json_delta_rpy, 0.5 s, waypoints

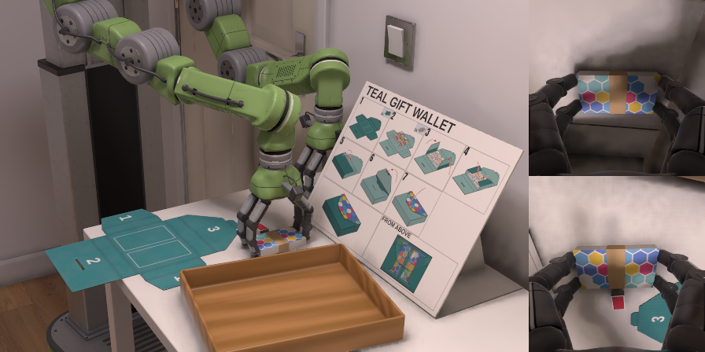R 631 -56 19, 0 0 -100, -19 -98 0, 93, tips 18 -55 147, 18 54 147, -18 54 147, -18 -55 147. L 523 178 20, 0 0 -100, 11 99 0, 93, tips 18 56 147, 18 -53 147, -18 -53 147, -18 56 147. Base. Camera 1671 -930 747, -71 58 -41, 63 77 -1

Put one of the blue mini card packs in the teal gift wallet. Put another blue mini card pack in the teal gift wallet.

{"right": {"position": {"x": -57.1, "y": -27.4, "z": 56.9}, "rotation": {"roll": -0.2, "pitch": 0.0, "yaw": -6.3}, "grip": 0.62, "thumb": {"thumb_x": 0.0, "thumb_y": 9.4, "thumb_z": 0.6}, "index": {"index_x": 0.0, "index_y": -16.1, "index_z": 0.5}, "middle": {"middle_x": 0.0, "middle_y": -15.6, "middle_z": 0.7}, "ring": {"ring_x": 0.0, "ring_y": 17.7, "ring_z": 0.8}}, "left": {"position": {"x": -36.4, "y": -31.9, "z": 55.3}, "rotation": {"roll": 0.1, "pitch": 0.0, "yaw": -7.3}, "grip": 0.62, "thumb": {"thumb_x": 0.0, "thumb_y": -10.1, "thumb_z": 0.6}, "index": {"index_x": 0.0, "index_y": 17.7, "index_z": 0.4}, "middle": {"middle_x": 0.0, "middle_y": 16.6, "middle_z": -0.1}, "ring": {"ring_x": 0.0, "ring_y": -20.8, "ring_z": 0.7}}, "base": {"forward": 0.2, "left": 0.1, "turn_left": 0.0}}
